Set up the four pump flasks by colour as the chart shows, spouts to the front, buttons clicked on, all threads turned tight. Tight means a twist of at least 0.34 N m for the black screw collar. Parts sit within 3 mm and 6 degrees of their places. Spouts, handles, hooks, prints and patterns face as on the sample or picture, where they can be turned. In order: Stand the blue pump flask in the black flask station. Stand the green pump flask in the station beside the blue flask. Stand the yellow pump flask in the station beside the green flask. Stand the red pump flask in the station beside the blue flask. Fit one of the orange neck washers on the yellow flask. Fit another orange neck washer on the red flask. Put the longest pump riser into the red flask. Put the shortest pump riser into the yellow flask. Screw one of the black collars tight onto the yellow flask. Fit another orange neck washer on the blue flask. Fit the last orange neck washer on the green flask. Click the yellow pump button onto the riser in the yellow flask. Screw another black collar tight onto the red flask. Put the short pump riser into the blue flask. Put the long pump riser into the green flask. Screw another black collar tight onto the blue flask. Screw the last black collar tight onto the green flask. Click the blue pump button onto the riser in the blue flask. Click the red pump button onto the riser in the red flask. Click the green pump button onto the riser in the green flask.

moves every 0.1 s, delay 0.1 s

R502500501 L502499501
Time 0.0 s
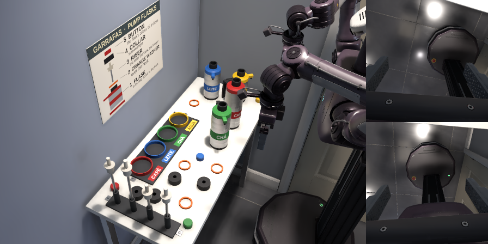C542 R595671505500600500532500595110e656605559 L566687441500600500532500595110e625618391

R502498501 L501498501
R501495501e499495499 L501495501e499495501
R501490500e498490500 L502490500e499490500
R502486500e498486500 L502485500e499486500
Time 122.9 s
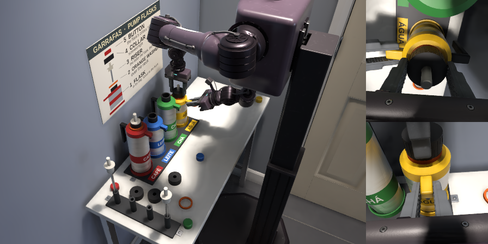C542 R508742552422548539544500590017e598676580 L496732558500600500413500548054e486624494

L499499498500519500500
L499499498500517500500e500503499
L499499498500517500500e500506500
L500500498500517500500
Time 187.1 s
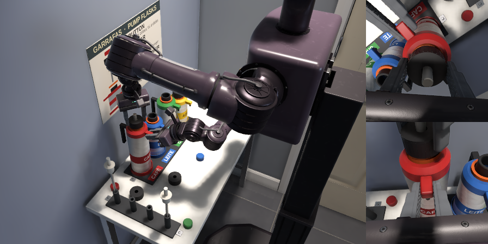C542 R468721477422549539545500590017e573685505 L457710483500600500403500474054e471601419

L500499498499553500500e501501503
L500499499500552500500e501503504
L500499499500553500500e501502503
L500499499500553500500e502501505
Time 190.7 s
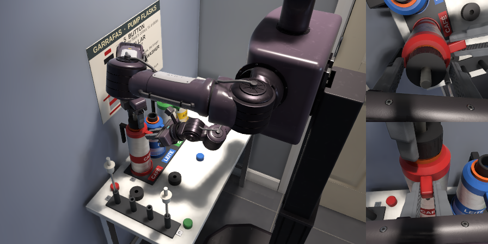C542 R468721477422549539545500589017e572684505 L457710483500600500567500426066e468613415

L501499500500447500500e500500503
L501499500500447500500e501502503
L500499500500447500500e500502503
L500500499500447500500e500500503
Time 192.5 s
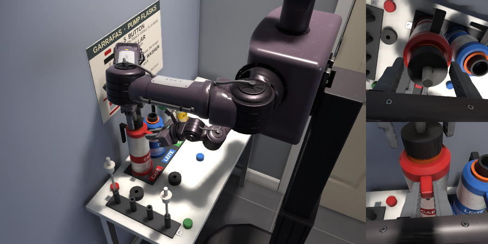C542 R468721477422549539545500589017e572685506 L456710483500600500527500596066e468617414

hold
L501500499500500500460
L501500499500500500490
L501500499500500500490
L501500499500504500490
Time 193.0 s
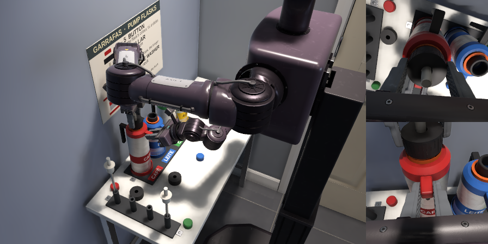C542 R468721477422549539544500590017e572685506 L456710483500600500527500596053e468617414

L502500499500511500500
L502500500500521500500
L502500500500531500500e502491506
L502500500500540500500
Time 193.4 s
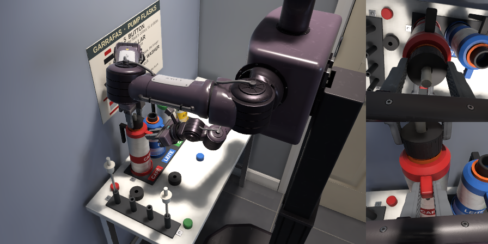C542 R468721477422549539544500590017e572685506 L456710483500600500548500587053e468616414

L502500500500547500500
L502500500500550500500
L502500500500550500500e504487508
L503500500500551500500
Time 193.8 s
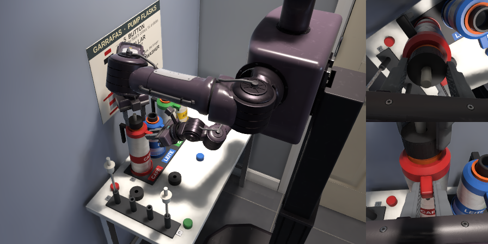C542 R468721477422549539545500590017e573684506 L456710483500600500594500535053e469611416

L503500500500551500500
L503500500500551500500e504487506
L503500499500551500500
L503500499500551500500
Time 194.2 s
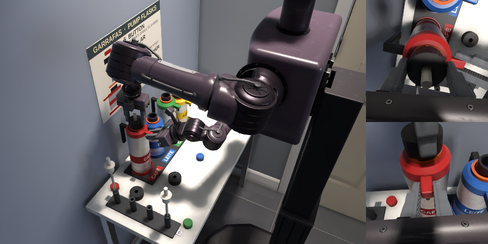C542 R468721477422548539545500589017e572685506 L457710483500600500591500459053e470605419

L502500499500551500500e502499504
L502500499500551500500
L502500498500550499500e500502501
L502500498500550500500e499505500
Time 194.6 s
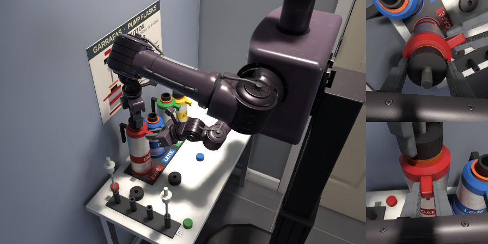C542 R468721477422549539545500589017e572685506 L457710483500600500536500407053e471601420

L502500498500551500500e500503501
L502500498500551500500e500502501
L502500498500551500500e500504502
L501500498500551499500e500505502
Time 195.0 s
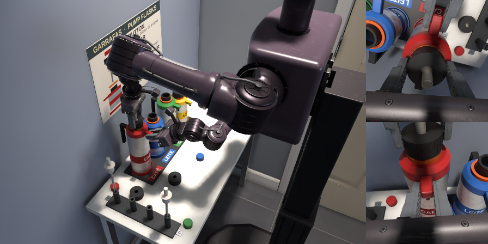C542 R468721477422548539545500589017e573685506 L457710483500600500469500405053e471602419

L501500498500551499500e501502503
L501500498500551500500e501501503
L501500498499551500500e501502503
L501500498499551500500e500503501
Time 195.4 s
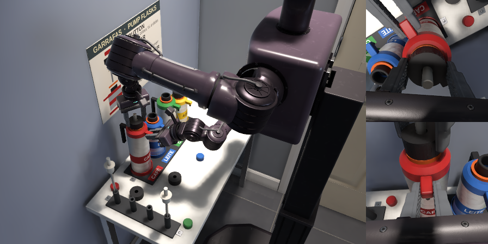C542 R468721477422549539545500589017e573684506 L457710483500600500407500463053e471602419

L500500498500551500500e500503501
L500500499499547500500e501503503
L501500499499540500500
L501500499500532500500e501501503
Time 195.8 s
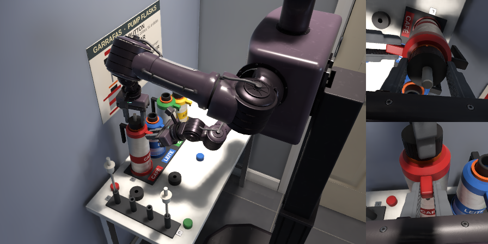C542 R468721477422549539545500590017e573685506 L456710483500600500406500534053e471602419

L501499499500524500500e499505500
L501499499499518500500
L501499499500517500500
L501500499500519500500e501501503
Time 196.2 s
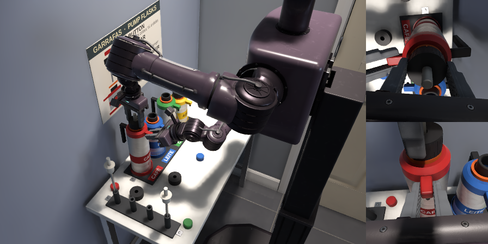C542 R468721477422549540546500589017e572685505 L456711483500600500422500563054e471602419

L501500498499521500500e500505502
L501501499499521501500
L502501500500521500500
L503501499500518500500
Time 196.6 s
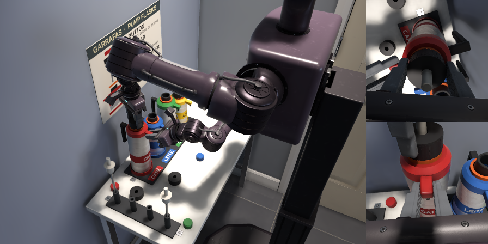C542 R468721477423548541547500588017e572685504 L456710483500600500439500580053e471602419

R501499500 L502501499
hold
hold
R501499500501496500533 L503501499499506500515
hold
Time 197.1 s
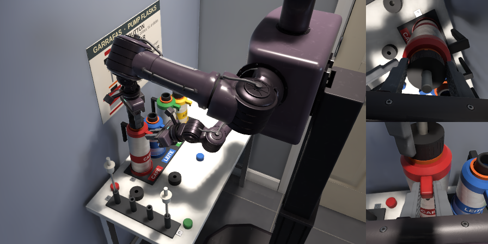C542 R468721477423548542548501588017e572685503 L456710483500600500446500584053e471602419

hold
hold
hold
hold
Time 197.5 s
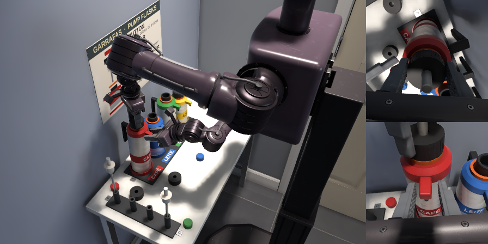C542 R468721477422548541547500588038e572685504 L456710483500600500449499586053e471601419

hold
hold
L501499500
hold
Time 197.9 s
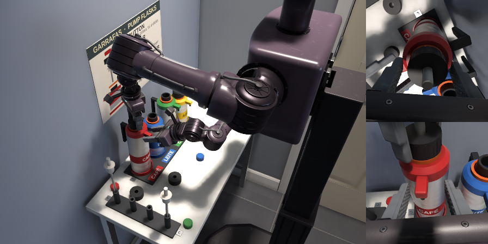C542 R468721477422548539545500589050e572684505 L456711483500600500451500587068e471602420

hold
hold
R509495496 L501490500
R516490492e510504494 L501479500500500500467
R519488490e515506489 L502469499
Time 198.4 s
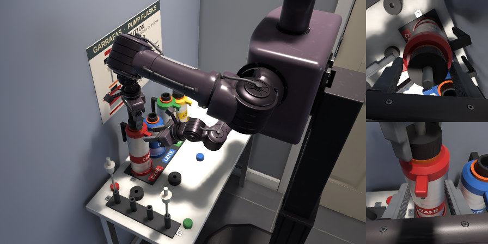C542 R469720477422548539545500589050e573685505 L456710483500600500451500587068e471601420

R519489491500500500500e515506488 L504465495
R512493495e509503492 L508470484
R504497498 L512479471500501500500
L515490461
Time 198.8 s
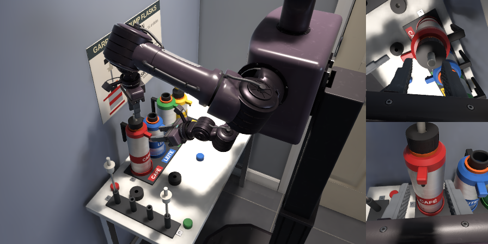C542 R476716473422548539545500590050e579687501 L457697481500600500451500587041e471592414

L517499455500501500500
L519506453
L521511454500501499500
L521515455
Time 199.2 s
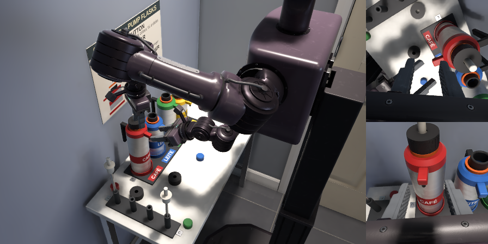C542 R476716473422548539545500590050e579687501 L464695461499600500452500588035e468588396

L521516457500501500500
L521516457e498518462
L521515456499501500500e499526458
L521514456e502532454
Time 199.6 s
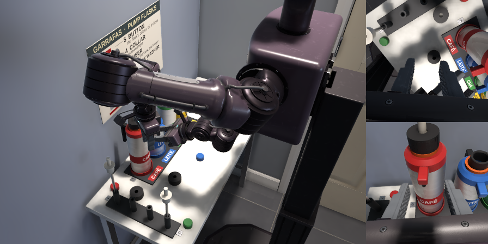C542 R476716473422548539545500590050e579687501 L472701444500600501453499589035e467592379

L521514457e507529453
L522515457e513527454
L522514460e517524456
L517510469
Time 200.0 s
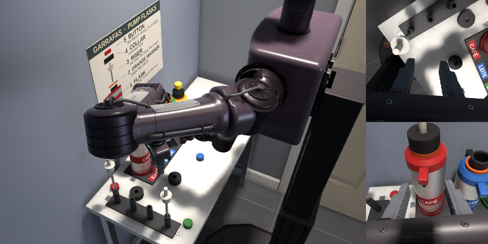C542 R476716473422548539545500590050e579687501 L481708424500600500454500589035e471605358

L512506479
L507503490
hold
hold
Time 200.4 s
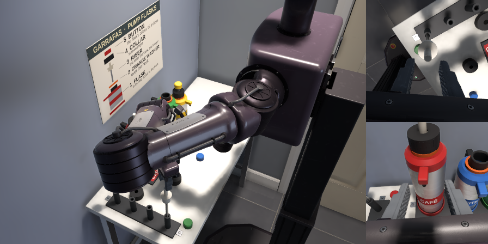C542 R476716473422548539545500589050e579687501 L487712411500600500454500589035e477610347

hold
hold
hold
hold
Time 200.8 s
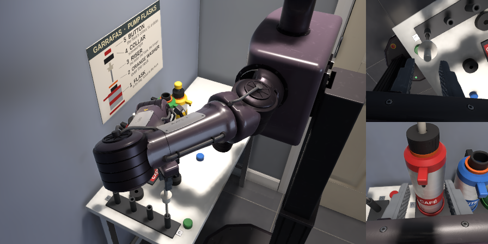C542 R476716473422548539545500589050e579687501 L487712412500600500454500589035e476610347

R502499500
hold
hold
Re502499497 L501508500
R501499501 L502516500e498513501
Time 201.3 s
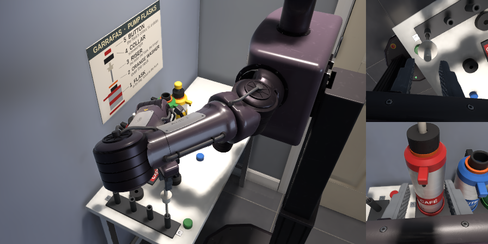C542 R476716473422548539545500589050e579687501 L487712412500600500454500589035e476610347

Re505501495 L502521501e498518502
R501500502 L501523501e496514504
Re507502494 L501519501
R501499502 L501513501
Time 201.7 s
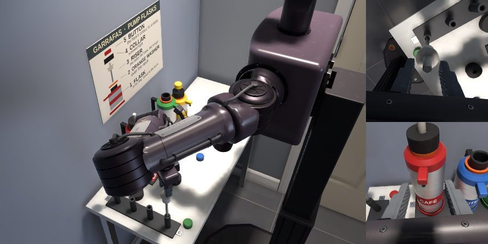C542 R476716473422548539545500589050e581687499 L487722412500600500454500589035e475616349

L501506501
L502501500500501500500
hold
L502499500500500500465
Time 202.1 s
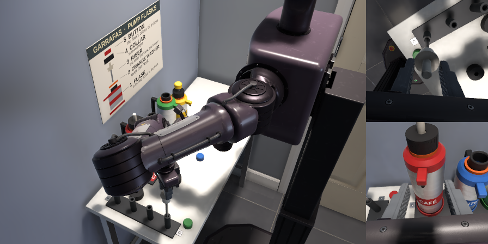C542 R476716474422548539545500589050e583688498 L487725412500600500455500589035e474617350

hold
hold
hold
hold
hold
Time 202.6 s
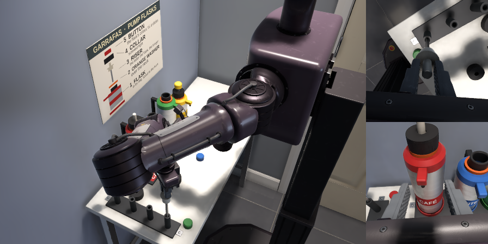C542 R476716473422548539545500589050e583688498 L487725412500600500455500589013e475617350

hold
hold
R503500501 L501497500
R509506503500497500500 L501490501
R517512505500494500500 L501481501
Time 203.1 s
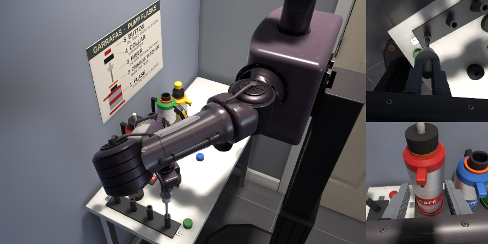C542 R476717474421548539544500590050e583688499 L487724412500600500455500589012e475617350

R527520509500490500500 L502473501
R534527512500486500500 L502467501
R538531513500485500500 L502466503
R539531513499485501500 L501468507
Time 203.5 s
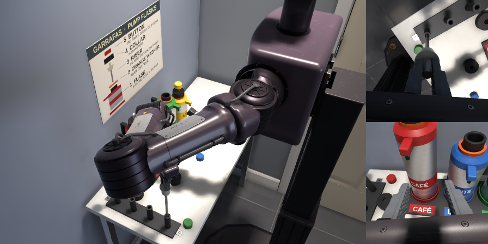C542 R488727478416549525528499596050e595685513 L487712412500600500455500589012e477613346

R538531512499484500500 L499470518
R536530512500485500500 L498472530
R529523510500488500500 L499473538e480476539
R521516507500492500500 L499472541e484468544
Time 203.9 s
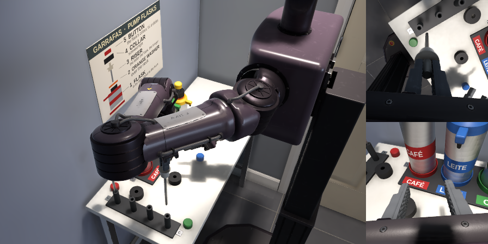C542 R504740483413549506506500600050e608675529 L487699422500600500455500589012e473608352

R511508504500496500500 L499472541e490464544
L499472540e495468541
L499472540e500467540
L499473539e503472538
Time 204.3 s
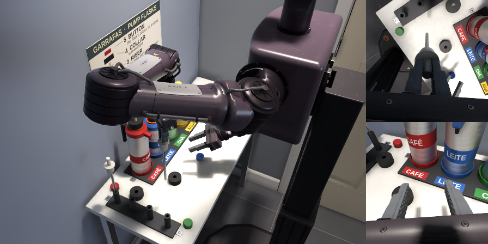C542 R508743485413549501501500600050e610671533 L486686440500600499455501589012e469593371

L499473540e503480535
L499474541e506480535
L498474540e511476535
L499475537e511481531
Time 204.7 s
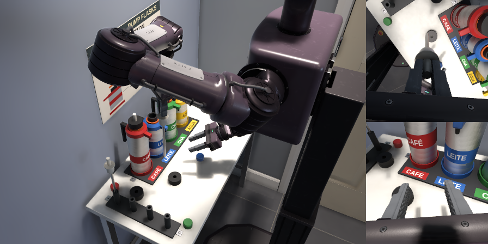C542 R508743484413549501501500600050e610671533 L485675458500600499455501589012e470582388

L500480529
L500486519
L500493508
hold
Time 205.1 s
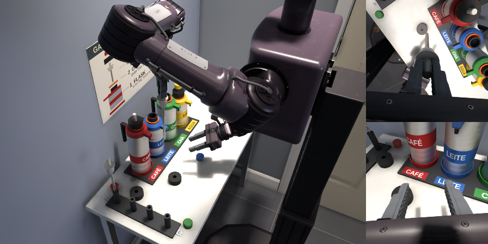C542 R508743485413549501501500600050e610671533 L484667470500600499455501589012e474576399

hold
L500500498
hold
hold
R500500499
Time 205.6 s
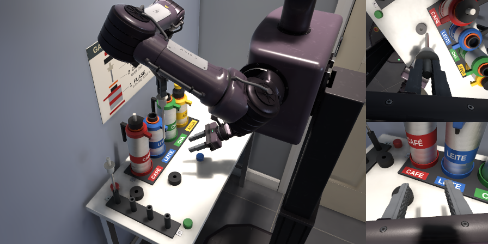C542 R508743484413549501501500600050e610671533 L484667470500600500455501589012e475576399

R499500499 L500500498
hold
hold
hold
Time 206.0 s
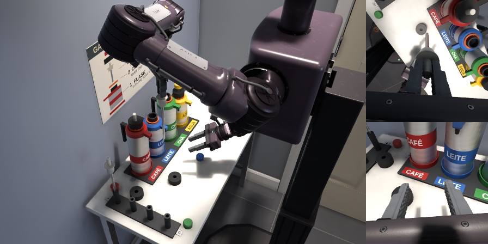C542 R507743485413549501501500600050e610671533 L484667470500600500455501589012e474576399

B501499500
B506492500
B514480500
B522468499
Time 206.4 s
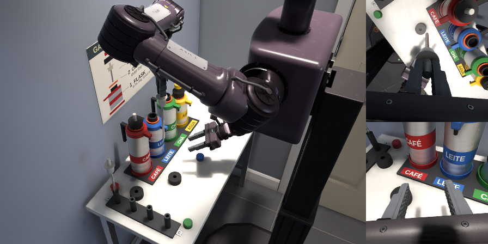C542 R507743486413549501501500600050e610671535 L483667471500600500455500589012e474576401

B526462499
B526463499
B520471499
B511485499
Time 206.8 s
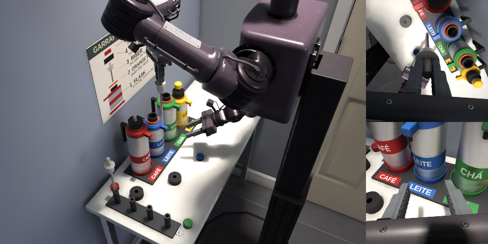C542 R505744508413549501501501600050e608671553 L481668494500600499455501589012e472576420

hold
hold
hold
hold
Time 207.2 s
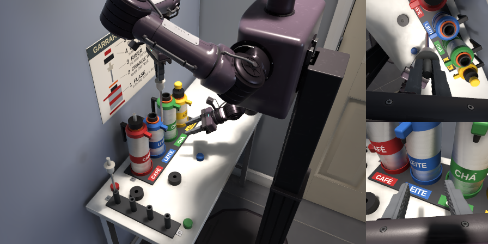C542 R505743507413549501501500600050e607672557 L481667492500600500455500589012e471576422

hold
hold
hold
hold
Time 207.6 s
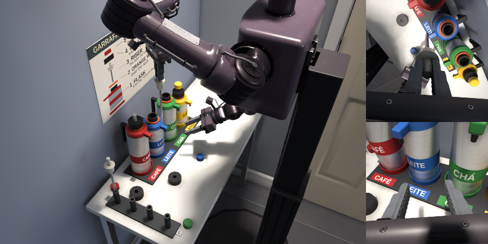C542 R504744510413549501502500600050e607671557 L481668496500600499455501589012e471576424

hold
R501499497 L500499497
L495498505
L490498513
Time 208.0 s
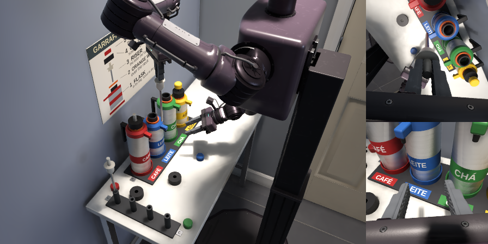C542 R505743509413549501501500600050e607671557 L481667495500600500455500589012e471576424

L483497522500501500500
L479498526
L481499521
L487501513501500501500
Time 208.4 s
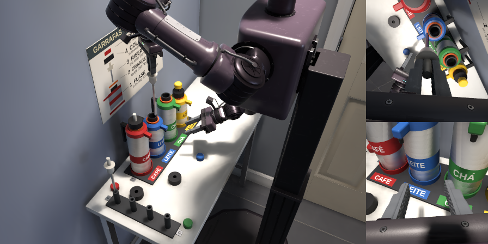C542 R505743509413549501502500600050e607671557 L474667503501600499456501590012e473577431

L494501505
hold
hold
hold
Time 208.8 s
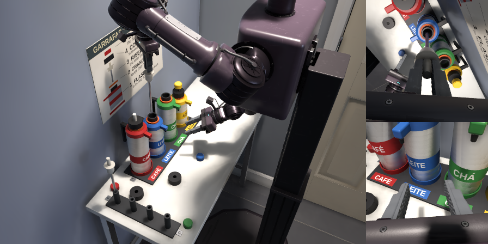C542 R505743509413549501501500600050e607671557 L470667507500600500456500590012e473577435

hold
hold
R500499499 L501499499
L501499499
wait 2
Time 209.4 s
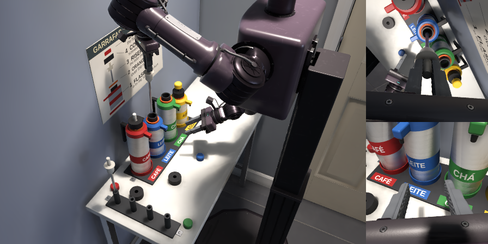C542 R505743509413549501501500600050e607671557 L470667508500600500456500590012e473577435

L501509499
L501521499
L500534499
L500544499
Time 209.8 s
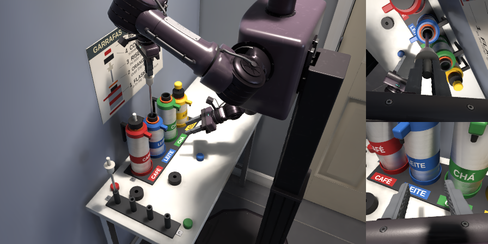C542 R505743509413549501501500600050e607671557 L470673508500600500456500590012e472580436

L500550499
L501551499
L501550499
L501547498
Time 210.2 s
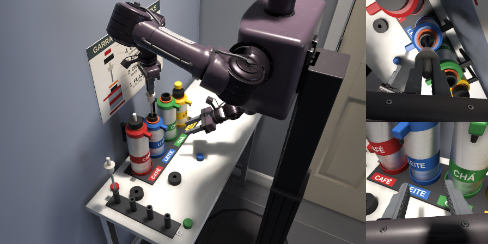C542 R504743509413549501501500600050e607671557 L470696508500600500456500590012e469591440

L501539498
L500528499
L501519499
L501514498
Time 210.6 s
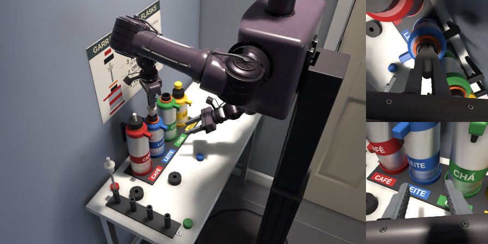C542 R505743509413549501501500600050e607671557 L470712508500600500456500590012e468601444

L501512498500501500500
L500512499
L500512499
L501510498
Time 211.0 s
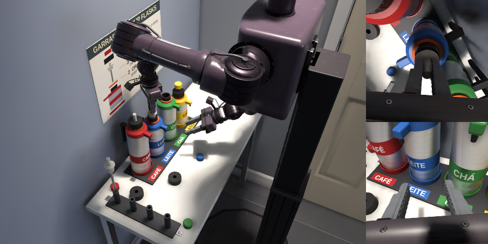C542 R505743509413549501501500600050e607671557 L470718508500600500456500590012e468605446

L500505498
hold
hold
L501499498
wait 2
